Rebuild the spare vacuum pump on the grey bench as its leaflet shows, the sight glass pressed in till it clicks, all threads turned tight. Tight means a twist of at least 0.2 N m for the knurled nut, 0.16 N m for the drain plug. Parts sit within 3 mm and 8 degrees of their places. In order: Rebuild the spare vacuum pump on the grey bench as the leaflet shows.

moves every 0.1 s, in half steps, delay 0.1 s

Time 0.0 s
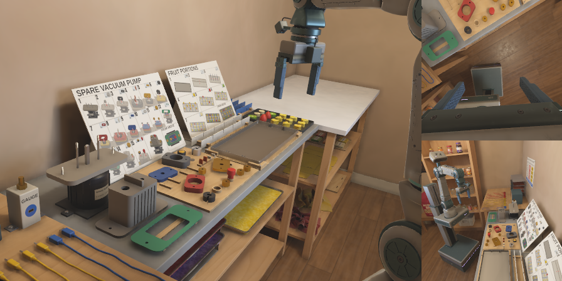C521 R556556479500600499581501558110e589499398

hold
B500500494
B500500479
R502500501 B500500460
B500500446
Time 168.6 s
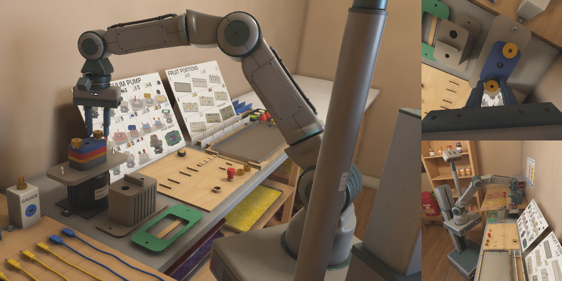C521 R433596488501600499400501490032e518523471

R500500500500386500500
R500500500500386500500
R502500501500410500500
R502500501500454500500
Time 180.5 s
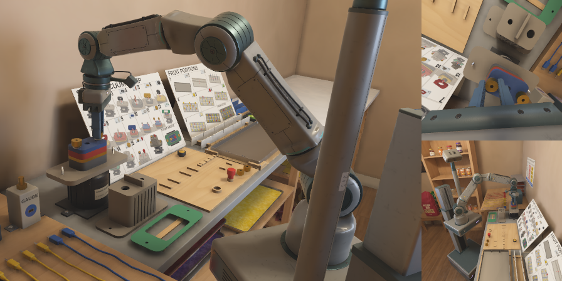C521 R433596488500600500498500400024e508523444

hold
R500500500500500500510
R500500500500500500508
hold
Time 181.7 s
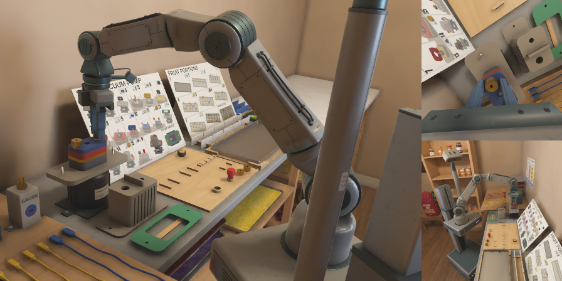C521 R433596488500600500572500430032e511522449

R500500500500386500500
R502500501500386500500
R502500501500386500500
R500500500500384500500
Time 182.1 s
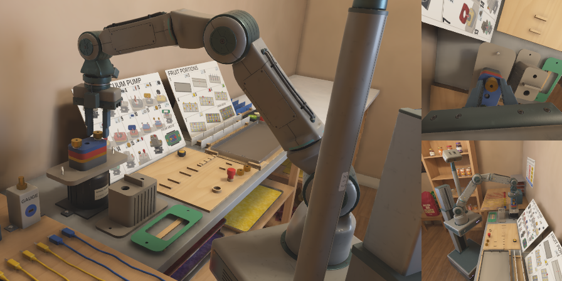C521 R433597488500600500600500505032e513521454

R500500500500384500500
R500500500500386500500
R500500500500386500500
R500500500500386500500
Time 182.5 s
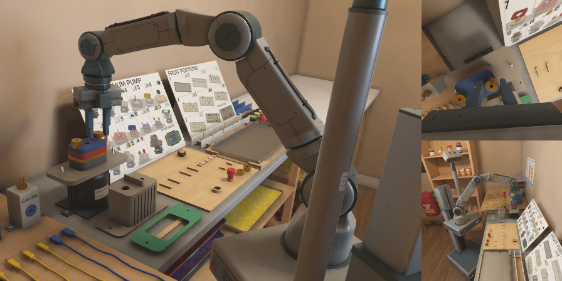C521 R433597488500600500564501577032e515521459

R500500500500386500500e504502515
R500500500500386500500
R501500498500386500500
R502500501500386500500
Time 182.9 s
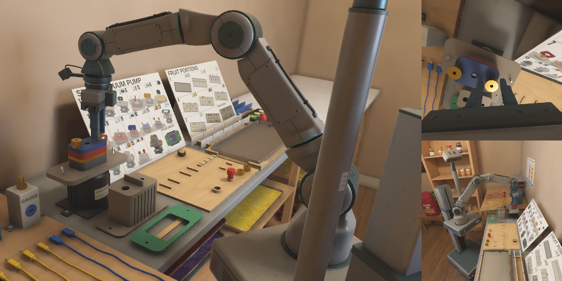C521 R433597488500600499487501599032e516521463

R502498501500386500500
R500498500500386500500
R500500500500386500500
R500500500500386500500
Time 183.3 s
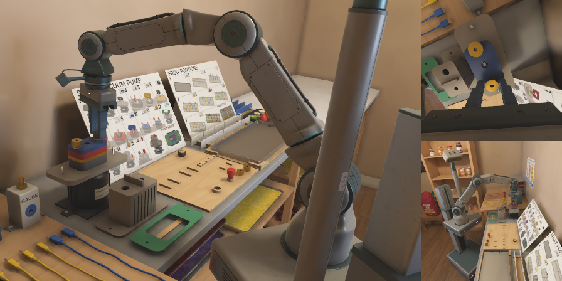C521 R433596488501600499419501558032e517522468

R500500500500386500500
R500500500500386500500
R500500500500386500500
R500500500500386500500
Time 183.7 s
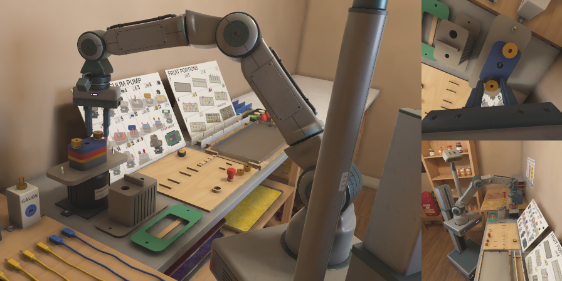C521 R433597488501600499400501490032e518523471

R502500501499386502500
R502500501499392502500
R502500501500430500500
hold
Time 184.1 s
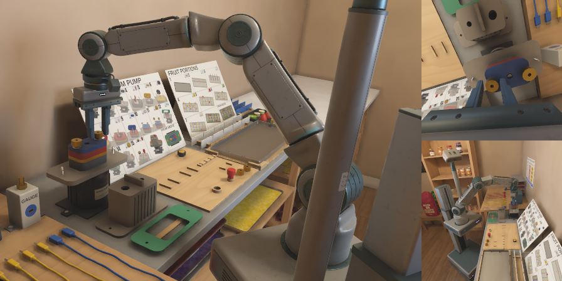C521 R433596488501600499444500417032e519525477

R499500497500496500500
hold
R500500500500500500468
hold
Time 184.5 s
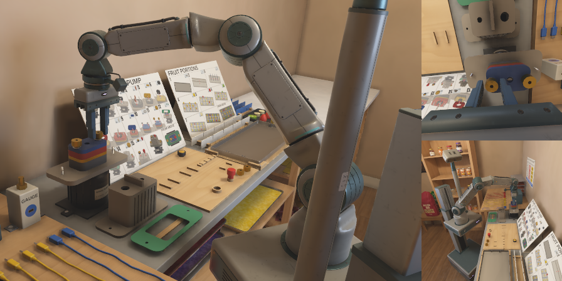C521 R433597488501600499448500414032e519526477

hold
hold
R500500500500508500500
R500500500500546500500
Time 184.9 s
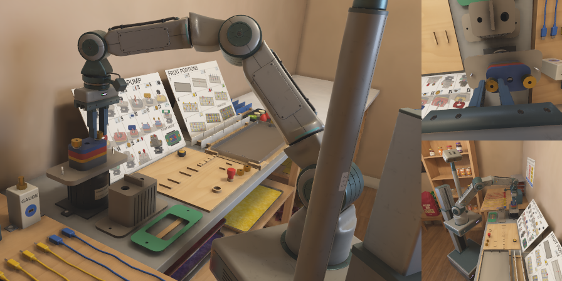C521 R433597488501600499447500415024e519526477

R500500500500588500500
R500500500500610500500
R500500500500614500500
R500500500500614500500
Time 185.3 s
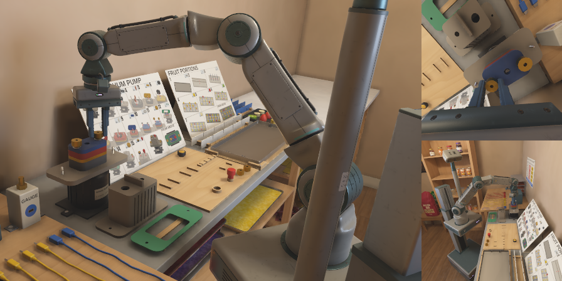C521 R433597488501600499405501470024e518524473

R500500500500614500500
R500500500500614500500
R500500500500614500500
R502500501500616500500
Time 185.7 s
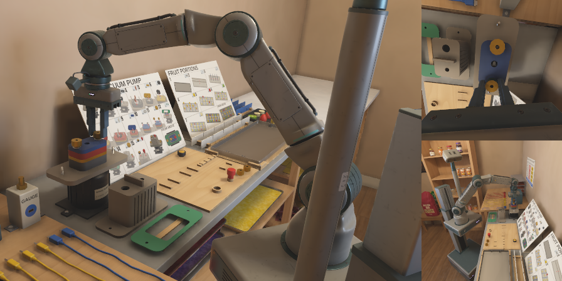C521 R433597488500600499413501549024e517522468

R502500501500616500500
R502500501501614498500
R502500501501614498500
R502500501500614500500
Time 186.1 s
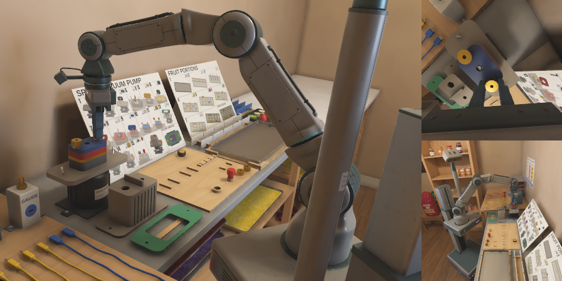C521 R433597488500600499477501597024e516521463

R502500501500614500500
R502500501500614500500
R502500501500614500500
R502500501500614500500
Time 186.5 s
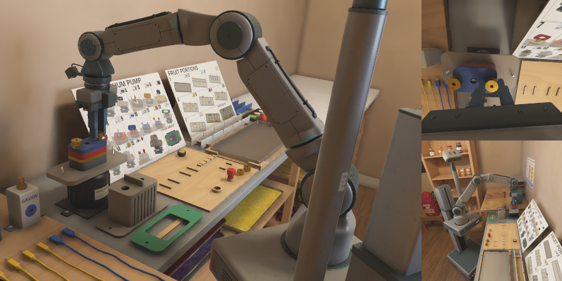C521 R433597488500600500556500583024e515521459

R502500501500614500500
R502500501500616500500
R502500501500616500500
R500500500500614500500e486504473
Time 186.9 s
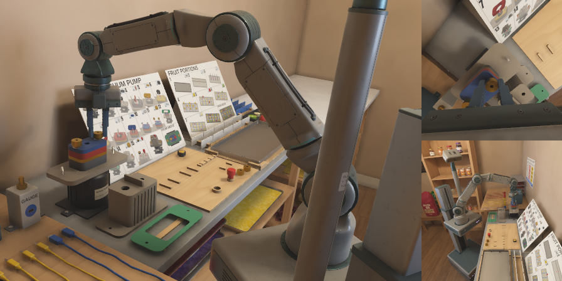C521 R433597489500600500599500515024e513521454

R500500500500614500500
R500500500500614500500
R500500500500614500500
R500500500500614500500
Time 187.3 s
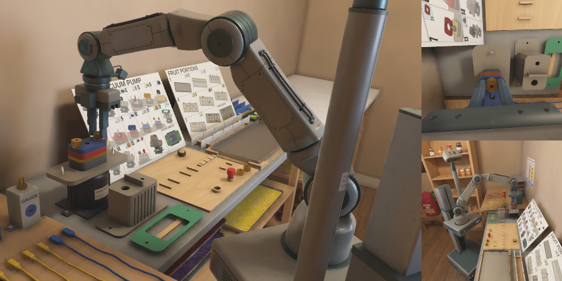C521 R433597489501600500578500438024e510522449

R500500500500614500500
R500500500500614500500
R500500500500608500500
R500500500500570500500
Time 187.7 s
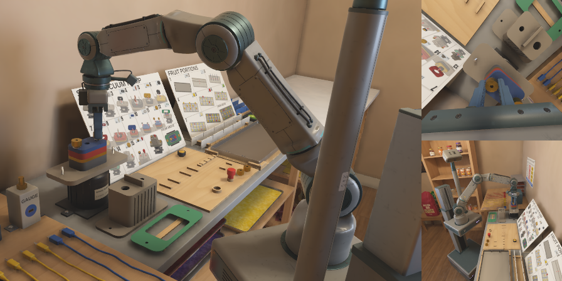C521 R433597488501600500509500400024e508523445

hold
R500500500500504500500
hold
R502500501500500500510
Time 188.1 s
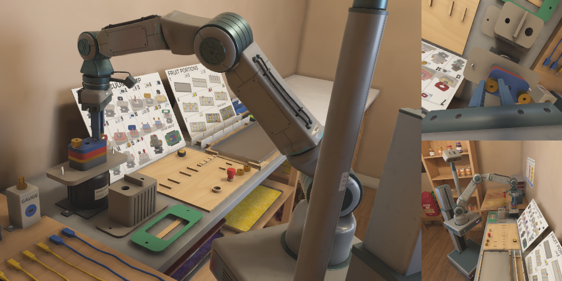C521 R433597488501600500497500400024e508523444

R500500500500500500508
R500500500500492500500
R500500500500454500500
R502500501500412500500
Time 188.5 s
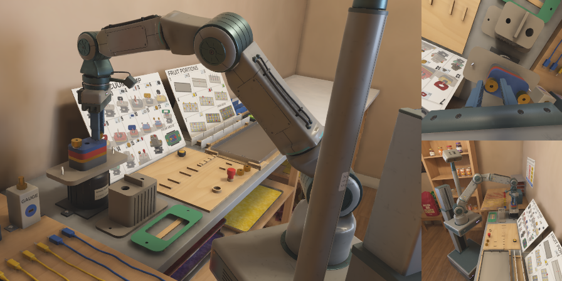C521 R433597488501600500510500401032e508523445

R502498501500390500500
R500498500500386500500
R500500500500386500500
R500500500500386500500
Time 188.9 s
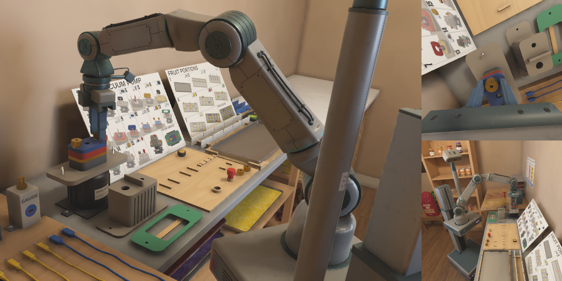C521 R433597488501600500579500438032e511522450

R500500500500386500500
R500498500500386500500
R500500500500386500500
R500500500500386500500
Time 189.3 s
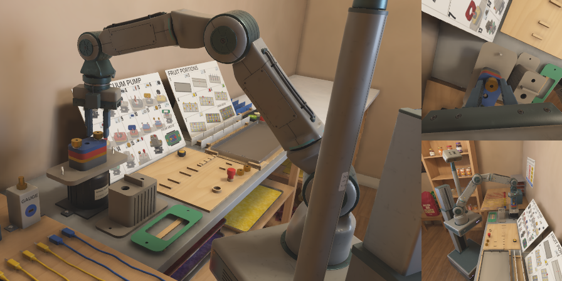C521 R433597488500600500599500515032e513521454

R500500500498386499500
R502500501498386499500e505500516
R502500501500386500500
R500500500500384500500
